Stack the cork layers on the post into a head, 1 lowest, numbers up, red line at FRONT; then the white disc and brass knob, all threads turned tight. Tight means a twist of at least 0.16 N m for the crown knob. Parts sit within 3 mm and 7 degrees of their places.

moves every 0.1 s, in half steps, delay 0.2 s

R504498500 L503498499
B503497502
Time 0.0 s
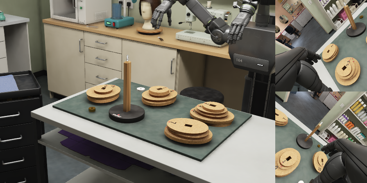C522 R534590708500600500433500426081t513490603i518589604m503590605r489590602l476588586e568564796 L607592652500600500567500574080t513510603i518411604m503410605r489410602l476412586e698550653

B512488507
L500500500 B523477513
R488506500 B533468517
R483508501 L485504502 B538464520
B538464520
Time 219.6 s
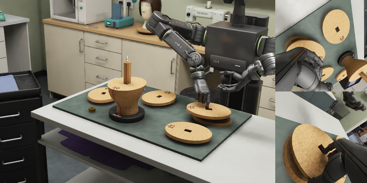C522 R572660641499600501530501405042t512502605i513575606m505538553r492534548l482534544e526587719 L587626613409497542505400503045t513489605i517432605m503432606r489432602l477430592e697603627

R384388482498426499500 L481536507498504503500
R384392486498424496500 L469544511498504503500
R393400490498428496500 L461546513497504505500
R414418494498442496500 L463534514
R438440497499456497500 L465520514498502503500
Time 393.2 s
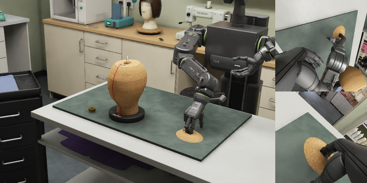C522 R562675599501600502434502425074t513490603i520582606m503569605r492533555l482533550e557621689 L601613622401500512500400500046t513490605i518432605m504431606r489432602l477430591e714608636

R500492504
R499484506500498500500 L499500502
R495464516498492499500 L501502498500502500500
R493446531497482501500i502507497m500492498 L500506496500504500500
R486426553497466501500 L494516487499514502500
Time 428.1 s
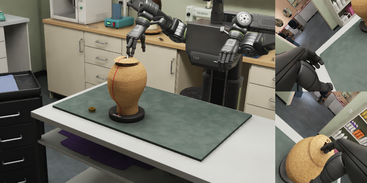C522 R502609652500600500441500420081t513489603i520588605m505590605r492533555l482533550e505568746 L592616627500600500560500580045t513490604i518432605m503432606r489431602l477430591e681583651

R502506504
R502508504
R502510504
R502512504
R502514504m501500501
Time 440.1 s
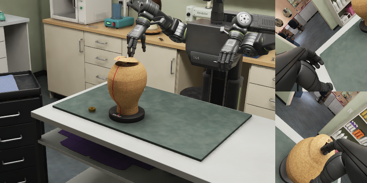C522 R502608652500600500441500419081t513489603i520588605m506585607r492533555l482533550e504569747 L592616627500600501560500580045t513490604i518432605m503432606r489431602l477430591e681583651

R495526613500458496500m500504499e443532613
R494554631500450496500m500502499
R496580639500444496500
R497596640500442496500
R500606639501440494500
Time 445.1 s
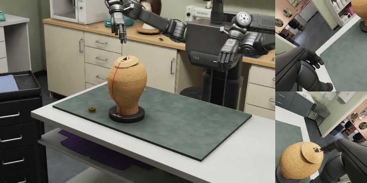C522 R484597653504600491516490402081t513489603i520588605m505589605r492533555l482533550e499580743 L592616627500600500560500580045t513490604i518432605m503432606r489431602l477430591e681583651

R486566439493510503500
R491562469e502528482
R493546489
hold
R499512502499502502500
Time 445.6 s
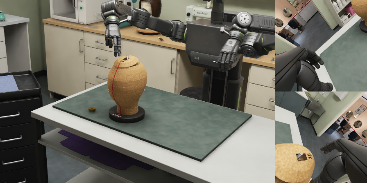C522 R480607636502599487511487401081t513489603i520588605m505589605r492533555l482533550e505587730 L592616627500600500560500580045t513490604i518432605m503432606r489431602l477430591e681583651

hold
hold
hold
hold
hold
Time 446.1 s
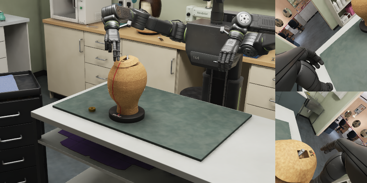C522 R480610636501599487510487401081t513489603i520588605m505589605r492533555l482533550e504587730 L592616627500600500560500580045t513490604i518432605m503432606r489431602l477430591e681583651

hold
R500500507
hold
hold
hold
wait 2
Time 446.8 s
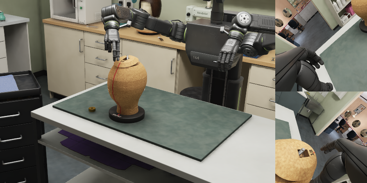C522 R479610636501599487510487401081t513489603i520588605m505589605r492533555l482533550e503587731 L592616627500600500560500580045t513490604i518432605m503432606r489431602l477430591e681583651

R502502504
R502506504
R502510504
R502512504
R502512504
R504514505
R503514507
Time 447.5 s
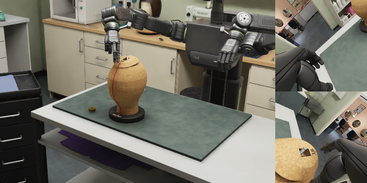C522 R480612636501599487510487401081t513489603i520588605m505589605r492533555l482533550e503588732 L592616627500600500560500580045t513490604i518432605m503432606r489431602l477430591e681583651

R503514507
R503512507
R503510507
R505508508
R505504510
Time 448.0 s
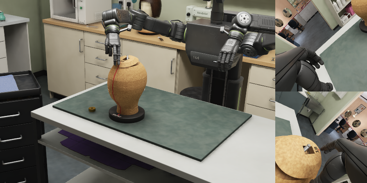C522 R480615637501599487510487401081t513489603i520588605m505589605r492533555l482533550e501589734 L592616627500600500560500580045t513490604i518432605m503432606r489431602l477430591e681583651

R507500511
R507498511
R506498513
R504498512
R504500512
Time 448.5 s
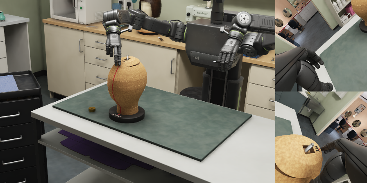C522 R481615638501599487509487401081t513489603i520588605m505589605r492533555l482533550e499588736 L592616627500600500560500580045t513490604i518432605m503432606r489431602l477430591e681583651

R504500512
hold
R504498509
hold
hold
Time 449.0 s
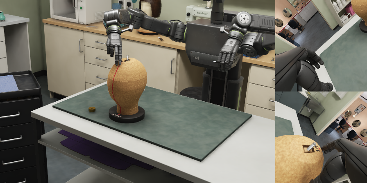C522 R481615640501599487509487401081t513489603i519590604m505589605r492533555l482533550e498588739 L592616627500600501560500580045t513490604i518432605m503432606r489431602l477430591e681583651

R502500504i501499500
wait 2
R501494503t500505501m500494500
R499486502t500511501m500488500
R499468502t500511501m500488500
R500450504t500506501i500499500m500501500
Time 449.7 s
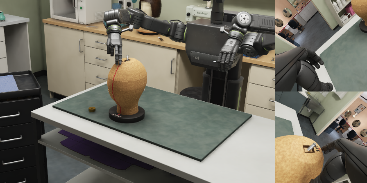C522 R481615640501599487509487401080t513494604i520588605m505584605r492533555l482533550e498588738 L592616627500600500560500580045t513490604i518432605m503432606r489431602l477430591e681583651

R503428521500498500500t500509501i500493501m500498500r500500499l500500499e515468498
R508414543t500510501i500492501m500497500r500501498l500500498
R517404572503496499500t500502499i500500499m500495500r500500501l500499500
R522408596504496500500t500499499i500499498m500495500r500500501
R527434616506496501500i500499498l500500501
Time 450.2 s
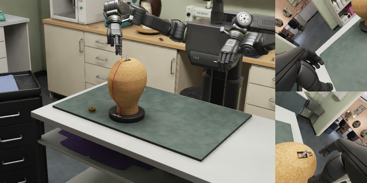C522 R482601644501599487511487401057t513507605i519576608m505577605r492534554l482533549e500581741 L592616627500600501560500580045t513490604i518432605m503432606r489431602l477430591e681583651

R529470624506494501500t500499500e470478616
R529520624507494500500t500508500i500504500m500496500e465502624
R527562623507494500500t501522498i500497501m500490499r500500498l501500498e463524628
R528596621507494500500t499500500i500500499m501500500r500501500l501500500e464546629
R529616620506494499500t500493500i500496499m500503500e469558625
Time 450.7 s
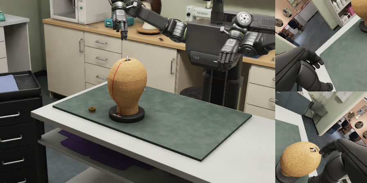C522 R488599670500600491514491401044t513516604i519576607m505569605r492534555l482533549e493578764 L592616627499600501560500580045t513490604i518432605m503432606r489431602l477430591e681583651

R529626620506492499500r500500501e477566620
R531628621508492498500m500503500l500500501
R532628619t500498500
R532628619507494500500
R530630618507494500500
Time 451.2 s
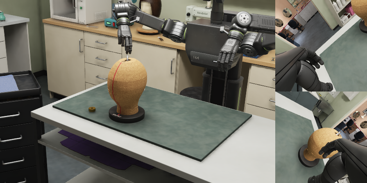C522 R492621691500600494518494402057t513505605i519574606m505574605r492534555l482533550e489591789 L592616627500600501560500580045t513490604i518432605m503432606r489431602l477430591e681583651

R530628618507492500500
R530622611507494500500
R528610602507494500500
R522588582
R518566561504496500500
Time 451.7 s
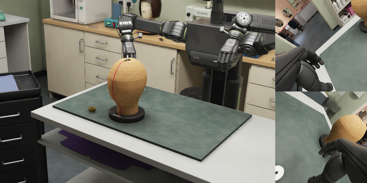C522 R498648715500600499522499402057t513505605i519574606m505574605r492534555l482533550e493608810 L591616627500600500560500580045t513490604i518432605m503432606r489431602l477430591e681583651

R512540538
hold
hold
R502502504
hold
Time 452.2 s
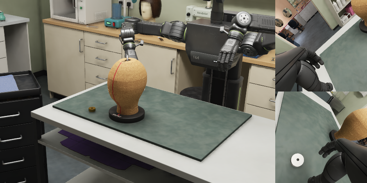C522 R499655722500600500524500403057t513505605i519574606m505574605r492534555l482533550e497614818 L591616627500600500560500580045t513490604i518432605m503432606r489431602l477430591e681583651

hold
hold
hold
hold
R501498498
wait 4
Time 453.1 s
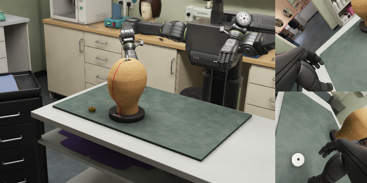C522 R499655721500600500524500403057t513505605i519574606m505574605r492534555l482533550e497614817 L591616627500600500560500580045t513490604i518432605m503432606r489431602l477430591e681583651

R507506500
R513514499
R524528496
R533542492
R541556490
R544566490
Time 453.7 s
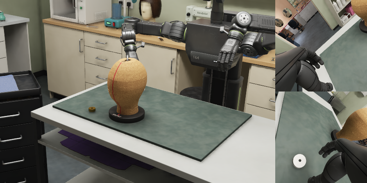C522 R502659721500600500523501403057t513505605i519574606m505574605r492534555l482533550e496614817 L591616627500600500560500580045t513490604i518432605m503432606r489431602l477430591e681583651

R539568491
R530564493
R521556497
R512544500
R506532501
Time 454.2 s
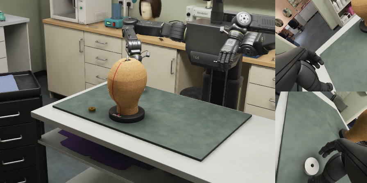C522 R509672719500600501524501403057t513505605i519574606m505574605r492534555l482533550e494613813 L591616627500600500560500580045t513490604i518432605m503432606r489431602l477430591e681583651

R502520501
hold
hold
Ri501500500
hold
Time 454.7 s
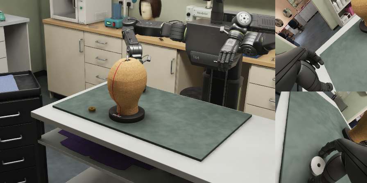C522 R509675718500600500524500403056t513504605i520573605m506573605r492534555l482533550e494614812 L592616627500600500560500580045t513490604i518432605m503432606r489431602l477430591e681583651

Ri501501500
hold
R501506503t500502500i501498500m500498501
Rt500504500i500496500m500495501
hold
Ri500495500m500495500
Rt500505500i500495500m500495500
hold
Ri500495500
Rt500505500
hold
Rt500505500m500495500
R500506504m500499500
Rt500505500i500500499
hold
Rt500504500i500498500m500498500
Rt501512499i500495500m500493499r500500498l500500498
Rt501519498i499491500m500489499
Rt501521497i499490499m500488499r500500497
Rt501521497i499488499m500492499l501500498
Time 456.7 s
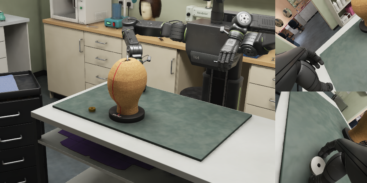C522 R509675719500600500524500403049t513509604i520569605m505570604r492534555l482533549e494614812 L592616627500600500560500580045t513490604i518432605m503432606r489431602l477430591e681583651

Rt501516497i499486499m500491499r500500498
Rm500489498r500500498l501501498
Rr500500498l500500498
Rt501517496i499487498m499489497r500500498
Rt501518495r500500498l500500498
L498498503
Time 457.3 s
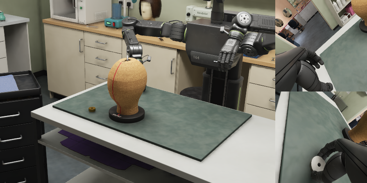C522 R509675718500600500524500403034t513518604i520565605m505564605r492533551l482533546e494614812 L592616627500600500560500580045t513490604i518432605m503432606r489431602l477430591e681583651

R500502504 L485496505500504500500
R500496504t500518496r500501498l500501499 L468494506500508500500
R499484502 L437488510500514500500
R498466496500502500500 L407484517500522500500
R493438481500504500500t500513497i500493499m501492498r500501499l500501499 L376478521500530500500
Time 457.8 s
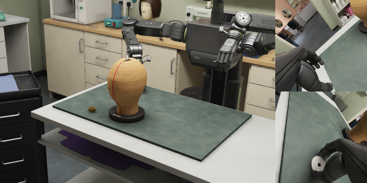C522 R509675718500600500523500403033t513518604i520563605m504564605r492534548l482534544e494614813 L587615627500600501563500578045t513490604i518432605m503432606r489431602l477430591e677581650

R489416465500508500500 L352476525499536502500e372454486
R484394443500514500500i499494499 L338474526499538502500e358460489
R478378425500518500500r499501499 L332474527499540502500e351470497
R475368411500522500500 L332472527499540502500e348484502
R473364403500524500500t500515497 L338474526501540503500e349498507
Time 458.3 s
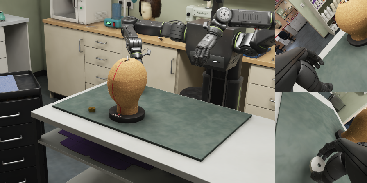C522 R507661712500600500518500402034t513517604i520562605m505563605r492535547l482535543e491609806 L562611631501600501577499564045t513490604i518432605m503432606r489431602l477430591e653572647

R473360400500524500500t500514497m500493499 L356476526500534504500
R474360399499524502500t500516496i499493498m500492498 L383480521500528504500
R474358399499524502500t501518496i499492499m500491498 L419486516500520504500
R477358398499524502500t501519495i499491498m500490497 L451492510
R477360398497524501500e517420393 L478494505499508502500
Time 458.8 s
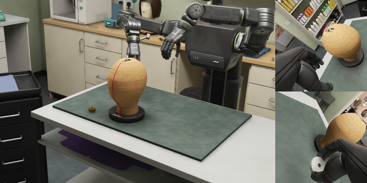C522 R500631691500600501501501400033t512517604i520563605m505563605r491536547l482535543e487594787 L531606636500600501591499543045t513490604i518432605m503432606r489431602l477430591e627572649

R477360398497524501500 L492498502
R474362399499526502500t502519495
R472368398499526502500
R470388394499524502500
R470418389499524502500e560460370
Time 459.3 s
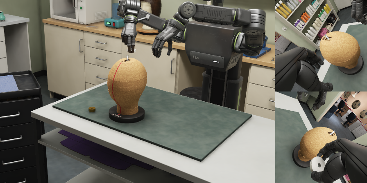C522 R495606672501600501485501401033t512517604i521562605m505563605r491536547l482535543e493579765 L528605636500600500592500539045t513490604i518432605m503432606r489431602l477430591e624573649

R466464384499524502500e561480368
R464504383498524503500e560502370
R468530393498522503500 L503498502
R471544411498518503500
R480538438
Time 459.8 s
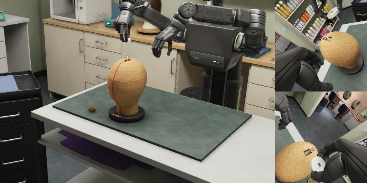C522 R489595649501600502469502405033t513517604i521563605m505563605r491536547l482535543e504575739 L528605636500600500592500539045t513490604i518432605m503432606r489431602l477430591e624573650

R486528465
R492514486498504503500
R496508495t501513497i498494499m500492498
hold
hold
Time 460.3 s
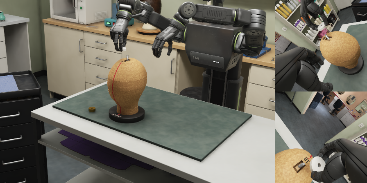C522 R485601638500600501463501407033t513517604i520563605m505563605r491536547l482535543e509578730 L528605636500600500592500539045t513490604i518432605m503432606r489431602l477430591e624573650

hold
hold
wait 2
R501498506
R503498507
hold
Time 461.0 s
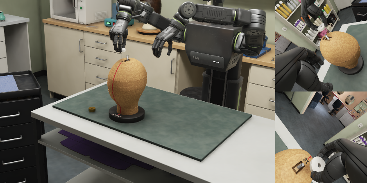C522 R485601638500600500463500407034t513517604i520563605m505563605r491536547l482535543e509579730 L528605636500600500592500539045t513490604i518432605m503432606r489431602l477430591e624573650

Rt499513497
hold
hold
R509500501500502500500
R516500501500504500500
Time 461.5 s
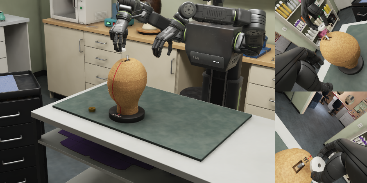C522 R485601638500600500463500407034t512517604i520563605m505563605r491536547l482535543e508578731 L528605636500600500592500539045t513490604i518432605m503432606r489431602l477430591e624573650

R531502500499510502500
R539504501499512502500
R539508501499512502500
R531510500499510502500t501515497i499493499m500491497
R521510501t501517496i499492499m500490497
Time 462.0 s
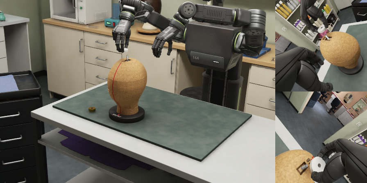C522 R490602638499600500458500409034t512517604i520563605m505563605r491536547l482535543e508577732 L528605636500600500592500539045t513490604i518432605m503432606r489431602l477430591e624573650

R512508500t501513498i499494499m500492498
hold
hold
Rt501514497
hold
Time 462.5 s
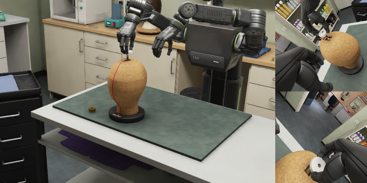C522 R492603638498600500455499411034t512516604i519562605m505563605r491536547l482535543e508576733 L528605636500600500592500539045t513490604i518432605m503432606r489431602l477430591e624573650

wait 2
R501500503
R501504503
R502506501
R503510502
R503512502
R502512504
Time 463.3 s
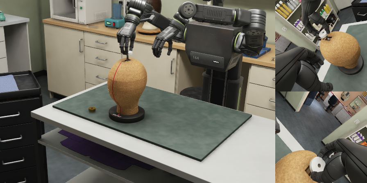C522 R492604638499600500455499411034t513517604i520563605m505563605r491536547l482535543e508577733 L528605636500600500592500539045t513490604i518432605m503432606r489431602l477430591e624573650

R502512504e500500500
R501514503
R501514503
R501514503
R501514503
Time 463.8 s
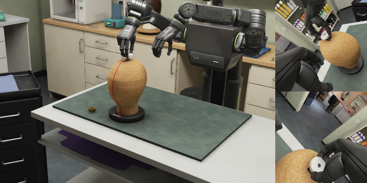C522 R492607638499600500455499411034t513517604i520563605m505563605r491536547l482535543e507577734 L528605636500600500592500539045t513490604i518432605m503432606r489431602l477430591e624573650

R503514502
R503512502
R503512502
R502510504
hold
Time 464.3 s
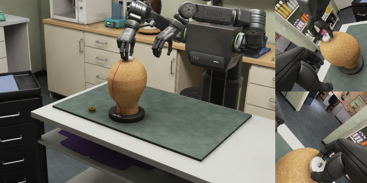C522 R492610638499600500455499411034t513517604i520563605m505563605r491536547l482535543e506578734 L528605636500600500592500539045t513490604i518432605m503432606r489431602l477430591e624573650

hold
R502502501t499514497i499493499m501492497
Rt500516497i499492499m501491497
Rt500518496i499491499m500490497
Rt500519496
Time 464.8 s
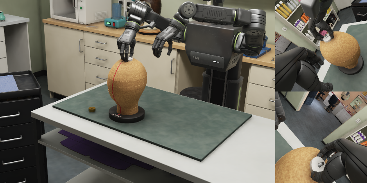C522 R492611638499600500455499411034t513517604i520563605m505563605r491536547l482535543e506578734 L528605636500600500592500539045t513490604i518432605m503432606r489431602l477430591e624573650

Ri499491498m500490497
Rt500515497i499493499m500492498
Rt500505499i500498499m500497499
R501500503t500499500i500501500m500501500
Rt500498500i500502500m500501500
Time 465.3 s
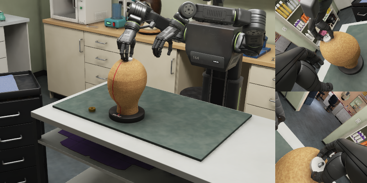C522 R492611638499600500455499411034t512517604i520562605m505563605r491536547l482535543e506578734 L528605636500600500592500539045t513490604i518432605m503432606r489431602l477430591e624573650

Rt500498500i500502500m500502500
Rt500497500i500503500m500502500
R503496502t500493500i500506500m500506500r500499501l500499501
R503488502t500487500i499512500m500510500r500498503l500500502
R503476502t500487500i500509500m500507501r500499505l500498504
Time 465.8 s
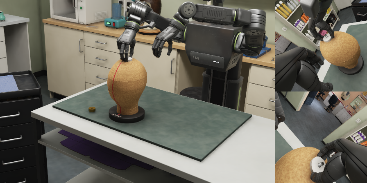C522 R492611638499600500455499411041t512513604i520567605m505567605r491535547l482535543e506578734 L528605636500600500592500539045t513490604i518432605m503432606r489431602l477430591e624573650

R503460502t500494500i500504500r500499504l500499503
R502448504t500499500l501499504
R501448503t500502500r500501503l501499503
R501456503r500501503
R502472501
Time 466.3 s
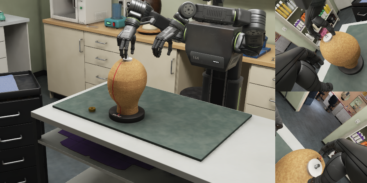C522 R492604638499600500455499411058t512503604i520574606m505574606r491534552l482533548e508576733 L528605636500600500592500539045t513490604i518432605m503432606r489431602l477430591e624573650

R502484501l500500501
Rr500500501
hold
Rr500499501
hold
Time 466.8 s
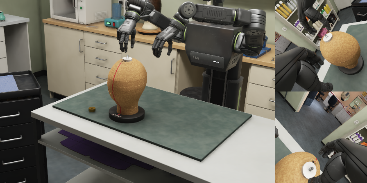C522 R492600638499600500455499411058t512504604i520574606m505574606r491535555l482533550e510575732 L528605636500600500592500539045t513490604i518432605m503432606r489431602l477430591e624573650

hold
R490494508 L516500501500496500500
R474492515500498500500 L534504498500492500500
R450496523500496500500 L566508492500484500500
R429508531500494500500e480516513 L597514488500478500500
R413536537500492500500 L628520484500470500500
R404566541500490500500 L651522481500464500500e636498491
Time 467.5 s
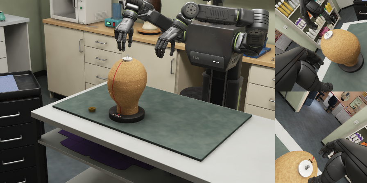C522 R486600640499600500457499410058t512504604i520574606m505574606r491534555l482533550e508577733 L536607635500600500589500546045t513490604i518432605m503432606r489431602l477430591e633572648

R404598541500490500500 L665526478501462498500e645506499
R406622540500490500500 L669526478501460498500
R409636540500490500500 L669528478501460498500
R412642539501490498500 L664526480501462498500
R412644539501490498500 L645524482501466498500
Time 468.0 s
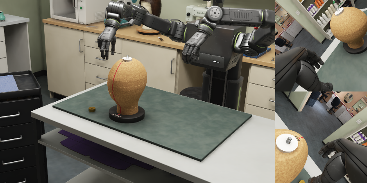C522 R466619647499600500463500407058t512504604i520574606m505574606r491534555l482533550e498588740 L568612630499600500574501567045t513490604i518432605m503432606r489431602l477430591e662574648

R415642539501490498500e479582499 L622520486501472498500
R422630534500490500500 L586514490501480498500
R432612530 L554508493501486498500
R450582523499494502500 L528502496
R468554518
